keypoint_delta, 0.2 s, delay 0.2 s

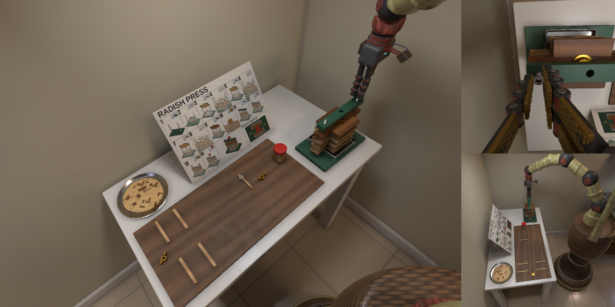R 398 580 708, -1 100 0, -78 0 -63, 13. Camera 801, -6 78 62, 100 8 0

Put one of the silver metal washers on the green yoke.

R500503500496500497503500502
